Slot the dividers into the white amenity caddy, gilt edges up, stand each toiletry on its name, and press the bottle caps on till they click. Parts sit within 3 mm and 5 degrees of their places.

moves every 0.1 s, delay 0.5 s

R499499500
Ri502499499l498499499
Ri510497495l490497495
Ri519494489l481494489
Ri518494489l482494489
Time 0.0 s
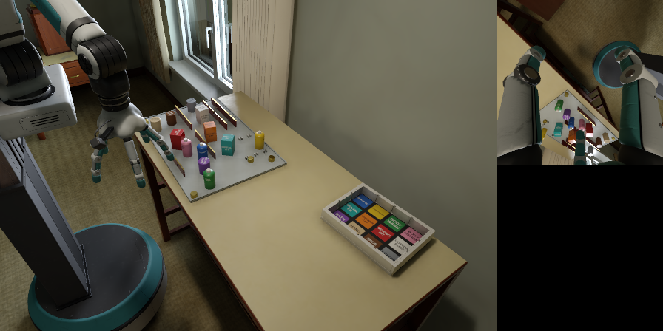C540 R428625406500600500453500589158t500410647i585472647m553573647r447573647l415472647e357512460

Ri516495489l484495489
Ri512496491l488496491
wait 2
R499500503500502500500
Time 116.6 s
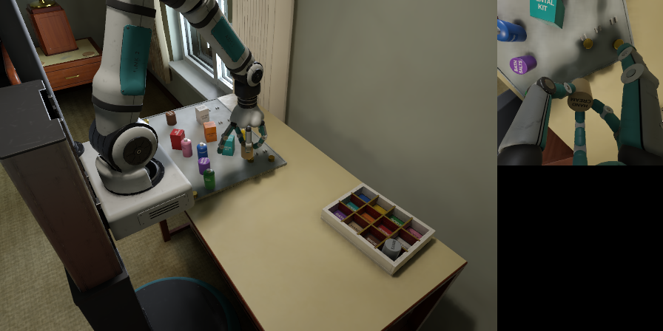C540 R500661471499600501565501424036t500474646i589471645m515521646r485521646l411471645e449524423

R554501458499501499500
R554501458499502499500
R553501458
R554501458
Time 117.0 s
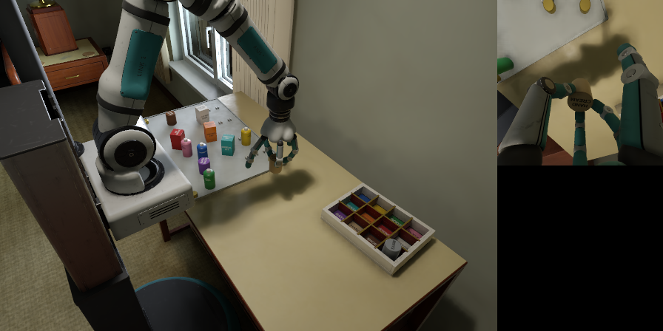C540 R523662453499600501564501423036t500474646i589471645m515521646r485521646l411471645e458526420

R553501458500501499500
R551502460
R546503463
R536504472
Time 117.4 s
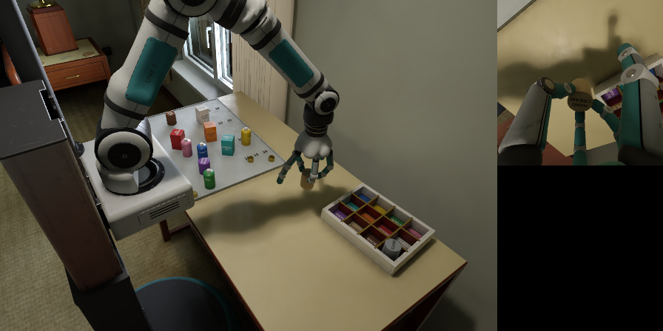C540 R546662436500600501562501422036t500474646i589471645m515521646r485521646l411471645e471531415

R524505481
R511506491
R503506497
R500504500
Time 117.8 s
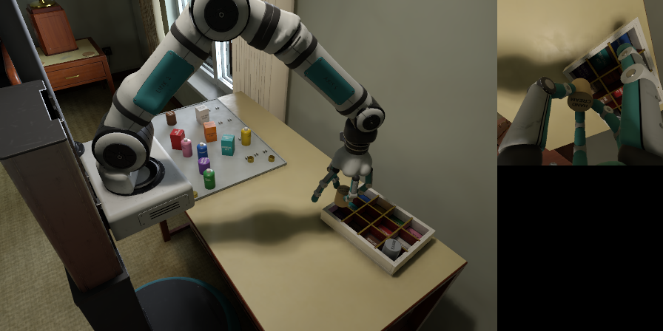C540 R569663418500600501561501421036t500474646i589471645m515521646r485521646l411471645e485540410

hold
hold
hold
hold
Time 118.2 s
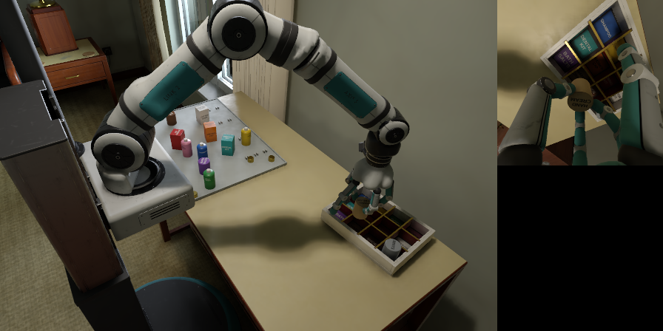C540 R578666411500600501561501421036t500474646i589471645m515521646r485521646l411471645e493547406

R498499500500501500500
R497499501
hold
hold
hold
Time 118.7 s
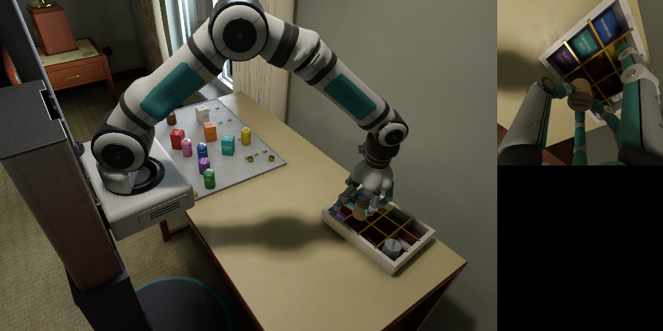C540 R578667411500600501561500421036t500474646i589471645m515521646r485521646l411471645e493547406

R498508499t500515493m493488494r509488493
R496516498499500500500
R497522498
R498522500
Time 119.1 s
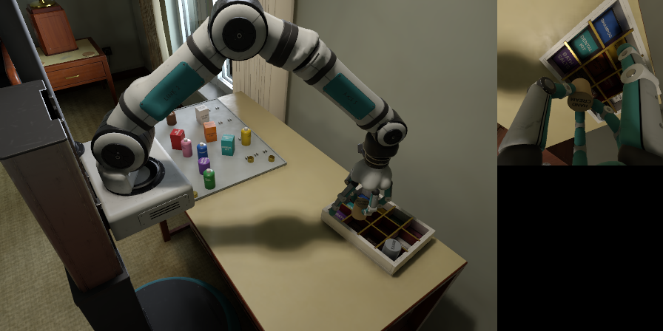C540 R577667412500600501561500421036t500474646i589471645m515521646r485521646l411471645e493547406

R499520500
R499515500
R499510499
R499505500
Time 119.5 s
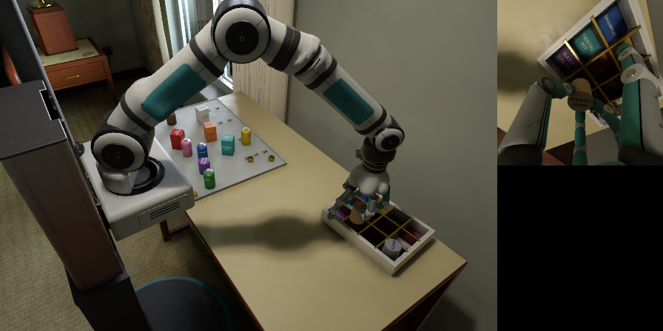C540 R577672411500600500561500421036t500474646i589471645m516521646r485521646l411471645e494548406

R499502500
hold
hold
hold
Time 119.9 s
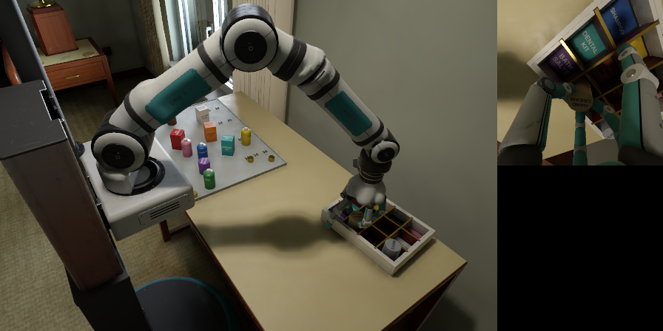C540 R577681411500600500561500421036t500474646i589471645m516521646r485521646l411471645e498552407

R499500499
R499501499
R499501499m491489494r508487493
R500501499
hold
R499500500
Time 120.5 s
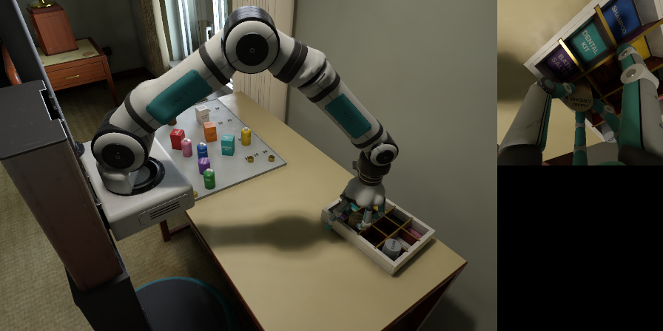C540 R577682411500600500561500421036t500474646i589471645m516521646r485521646l411471645e498553407

hold
hold
Rt500508497m496494498r505494497
R499499500t500499500m500499500r500499500
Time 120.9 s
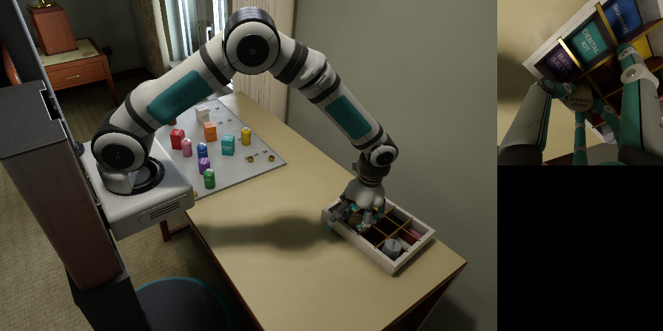C540 R577683411500600500561500421036t500474646i589471645m516521646r485521646l411471645e499554407

Rm500501500r500501500
Rm500501500
Rt500500499r500501500
R499498500t500499500m501501500r499501500
R499491500t500495500i502499499m503504500r497504500l498499499
R497482501t500491500i512496493m506508499r494508499l488496494
R490473507t500493500i518494489m505506500r495507500l484495491
R481469516i518494488l485495490
R467473530i512496491l490497492
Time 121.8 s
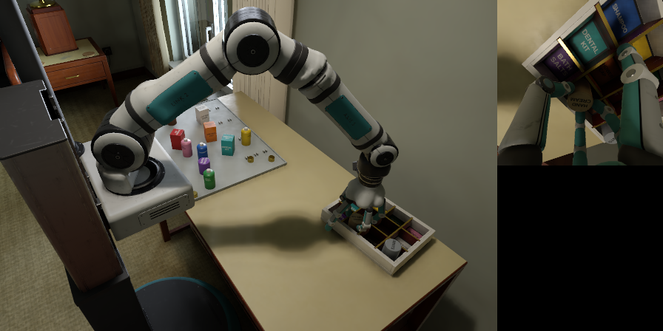C540 R577683411500600500561500421040t500472646i589471645m516523646r484522647l411471645e499554407

R455481540500501501500i507498494l491497493
R450489545i504499496
R449495546500501501500i503499497l496498496
R449499547501501500500l498499498
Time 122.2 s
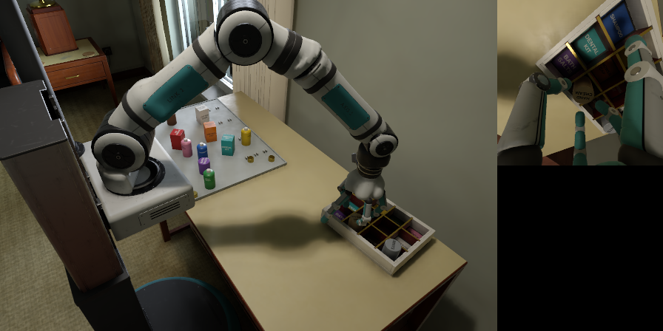C540 R574674413500600500561500421056t500464646i602467638m521529646r479529646l399467639e495549407

R449500546501501500500
R448500546
R448500546500502501500
R449501546
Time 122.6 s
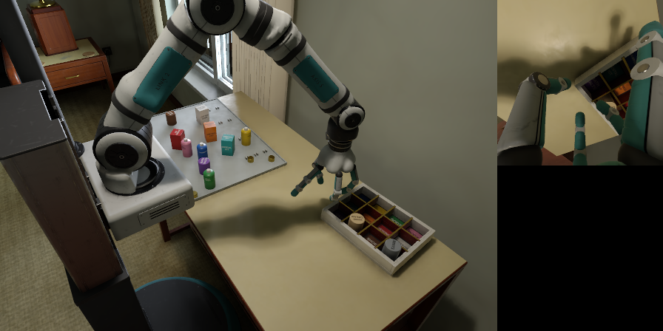C540 R555667430500600499560499420057t500464646i611464631m522530646r478530647l389464631e482538413

R450501545501501501500
R450501545501501501500
R449500546501502500500
R449500546
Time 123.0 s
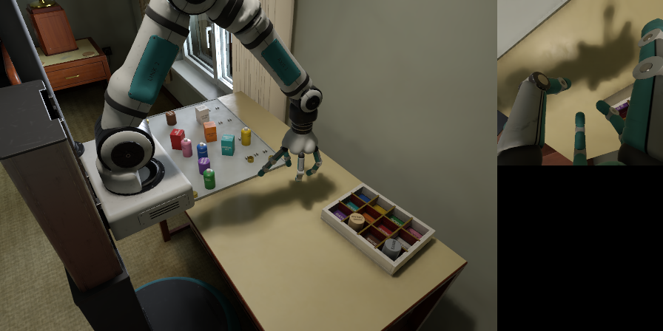C540 R530668453501600499558499419057t500464646i612463629m522530646r478530647l387463629e467530422

R449501546501501501500
R450501546501502501500
R450500546
R450500546501501501500
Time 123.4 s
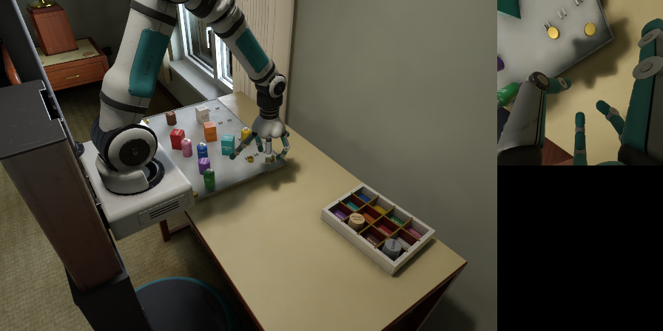C540 R511668471500600499557499418057t500464646i612463629m522530646r478530647l387463629e460529427

R450501546501501501500
R450501547501502501500
R449500547
R449500547501501500500
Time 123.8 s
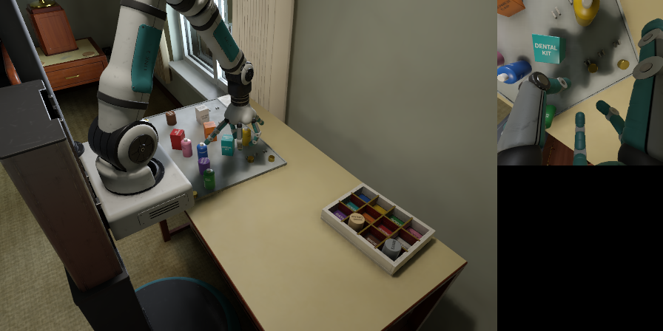C540 R488669491501600499555499416057t500464646i612463629m522530646r478530647l387463629e452528435

R450500546501501500500
R450500546501501501500
R449500547501501501500
R449501547501501501500
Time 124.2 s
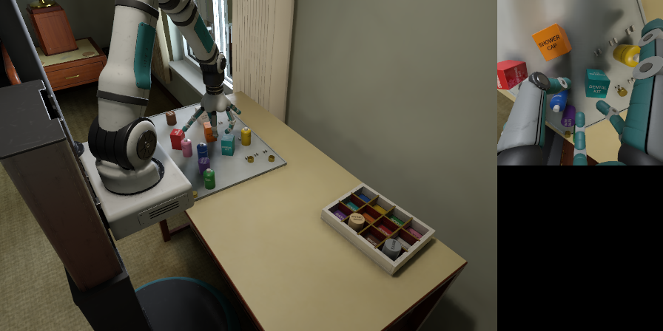C540 R466669511500600499553499415057t500464646i612463629m522530646r478530647l387463629e444531444

R450501546501501501500
R452502543501501500500
R456503540501501500500
R466504531
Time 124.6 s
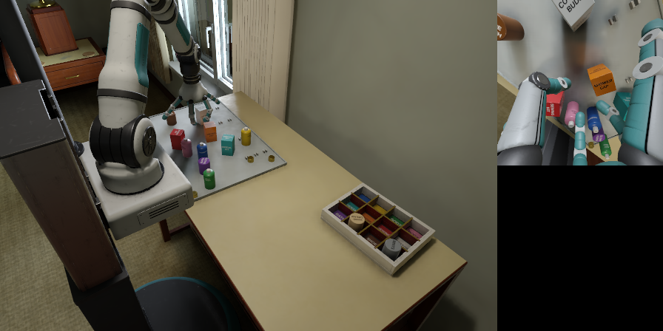C540 R444670531501600500552499414057t500464646i612463629m522530646r478530647l387463629e436536455

R477504520
R489505509
R496506503
R500505500
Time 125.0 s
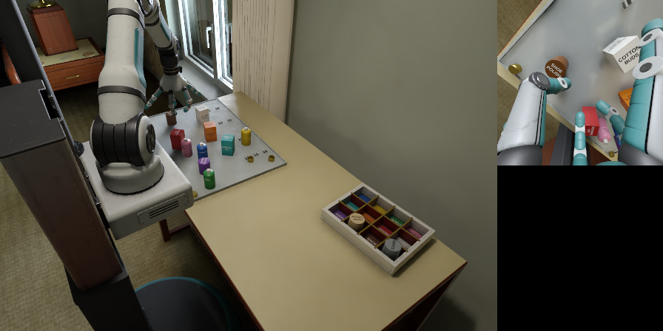C540 R422671550501600500550499414057t500464646i612463629m522530646r478530647l387463629e427546466

hold
R500499499
hold
hold
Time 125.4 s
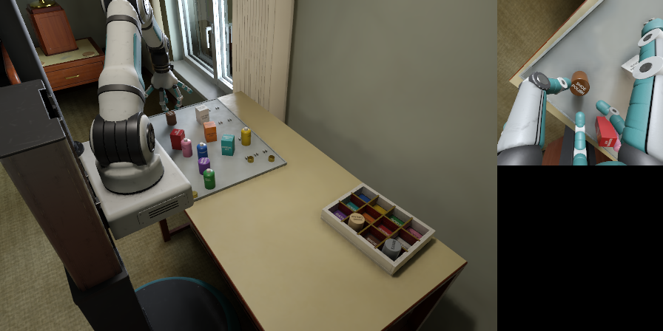C540 R414674558501600500550500413057t500464646i612463629m522530646r478530647l387463629e422554473

hold
R500499498
R501499497
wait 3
R500508498500501500500t500502500m498498500r502497500
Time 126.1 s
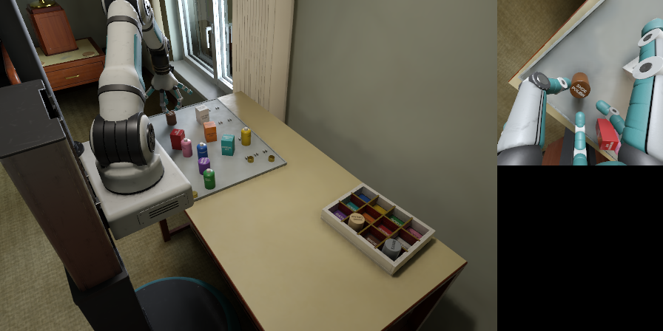C540 R414674559500600500550500413057t500464646i612463629m522530646r478530647l387463629e422555473

R500517498t500506500m496495500r504494500
R500520498t500509501m494492500r506492500
R500517499t500510501m493491500r507491500
R500511499t500502499m498498499r502497499l501500501
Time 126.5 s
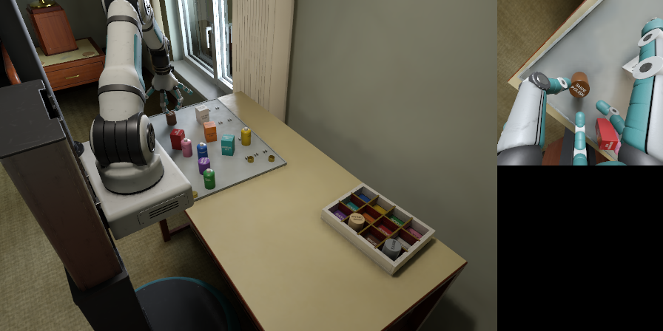C540 R414674558500600500550500413057t500464646i612463629m522530646r478530647l387463629e422554473

R500506499t500506497i497501503m497495498r504494497l504501503
R500502499t500506496i495502505m497495497l505502505
Rt500508498i494502505m496494498r505494498l506502505
Rt500508498i495502504m495494498r505493498l506502505
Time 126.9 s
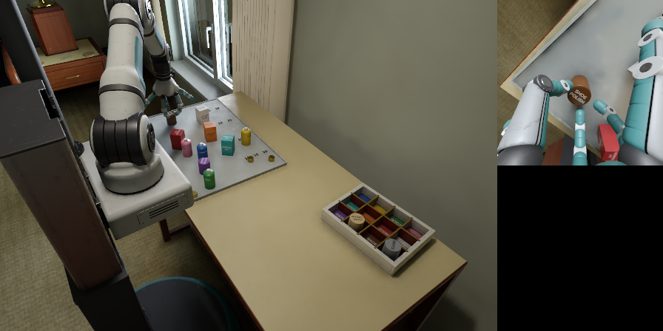C540 R414682558500600500549500413040t500472647i612463629m517523647r483523647l387463629e422558476

Rt500509497i497501503m495493497r505493497l504502503
Rt500510496i495502504m495492497r506492496l505502504
Rt500511495i494502504m494492496r506491496l505502504
R500499498i496501503m494491496l505502504
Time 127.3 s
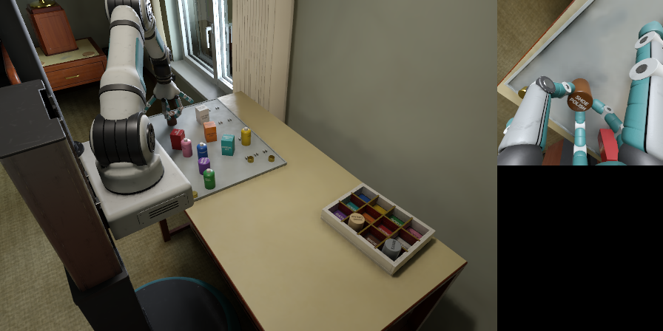C540 R414684558500600500549500413037t500473646i610464632m516522646r484521646l391464632e422559477

R500492498t500512494i496501502m493491495r507490495
R501482498t500513494i496501503m493490495
R504469495t500514493r508489494
R509461489t500515493i495502503m492489494r508488494l501500500
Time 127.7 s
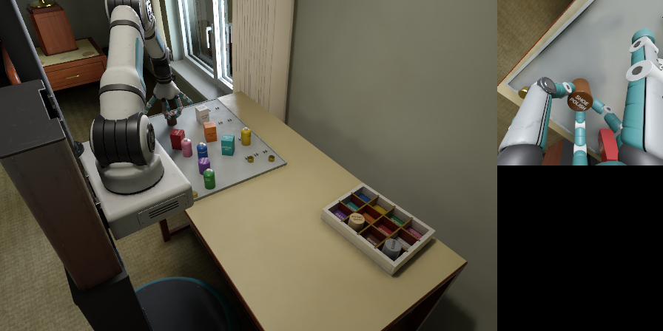C540 R414684558500600500549500413036t500474646i603467638m516521646r485521646l398467638e422559477

R521458479500503501500i498501501m492488494l502500501
R533461468499507501500t500516492i498501501m491487493r509487493l503500501
R542471459499509500500i497501501l504501502
R546483455500509499500i496501502l505502503
